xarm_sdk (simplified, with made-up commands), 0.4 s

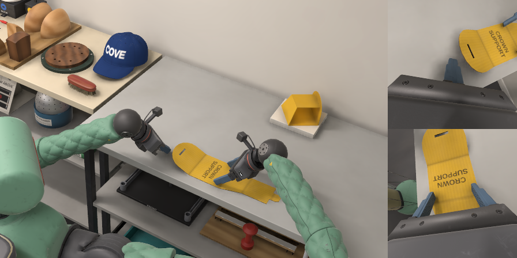R 625 -445 17, 20 65 -73, 96 -29 0, 87. L 671 -236 24, 45 -50 -74, -75 -67 0, 0. Camera -713 -556 1256, 77 13 -63, 22 -97 7
right.set_servo_cartesian([625.3, -444.6, 17.3, 179.9, -43.1, 73.3])
right.set_gripper_position(672)
left.set_servo_cartesian([670.8, -236.1, 23.9, -179.9, -42.1, -48.3])
left.set_gripper_position(0)

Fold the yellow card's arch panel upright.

right.set_servo_cartesian([625.4, -443.7, 13.4, 179.9, -42.9, 73.3])
left.set_servo_cartesian([664.2, -249.6, 24.4, -179.9, -42.1, -48.3])
